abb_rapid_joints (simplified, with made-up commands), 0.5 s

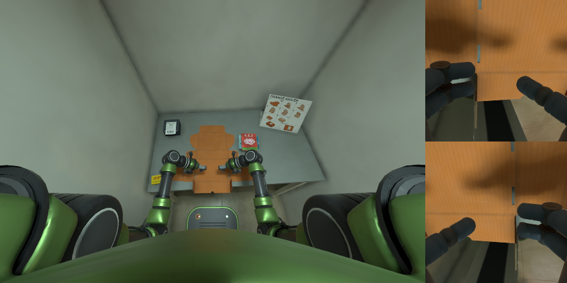R joints -2 -11 99 51 -87 90, 386 -99 868, 0 19 -98, 1 -98 -19, 43, tips 0 -30 130, 12 30 131, -12 29 131. L joints -2 -12 100 51 -87 90, 385 101 868, 1 -18 -98, 1 -98 18, 43, tips 0 30 129, 12 -29 131, -12 -30 130. Torso joints 755. Base. Head 0 60. Camera 98 0 1744, 50 0 -87, 0 -100 0
T_ROB_R: MoveAbsJ [-2.1,-11.1,99.4,50.8,-87.5,89.7], v10, fine, tool0;
T_ROB_R: g_MoveTo 42.7;
T_ROB_R: Set_thumb [0.0,-30.4,129.8];
T_ROB_R: Set_index [11.5,29.7,131.3];
T_ROB_R: Set_middle [-11.5,29.1,130.9];
T_ROB_L: MoveAbsJ [-1.8,-11.6,100.0,50.6,-87.1,89.9], v10, fine, tool0;
T_ROB_L: g_MoveTo 42.6;
T_ROB_L: Set_thumb [0.0,30.2,129.2];
T_ROB_L: Set_index [11.5,-29.3,130.5];
T_ROB_L: Set_middle [-11.5,-29.6,130.4];
Set_torso [755.0];
Set_base [0.0,0.0,0.0];
Set_head [-0.1,60.0];

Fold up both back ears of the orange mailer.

T_ROB_R: MoveAbsJ [4.7,8.1,74.0,43.8,-87.6,80.7], v300, fine, tool0;
T_ROB_R: g_MoveTo 42.9;
T_ROB_R: Set_thumb [0.0,-30.8,130.1];
T_ROB_R: Set_index [11.5,30.2,131.3];
T_ROB_R: Set_middle [-11.5,28.3,131.3];
T_ROB_L: MoveAbsJ [5.4,7.5,74.7,44.1,-87.7,80.8], v300, fine, tool0;
T_ROB_L: g_MoveTo 42.7;
T_ROB_L: Set_thumb [0.0,30.7,129.9];
T_ROB_L: Set_middle [-11.5,-30.1,130.3];
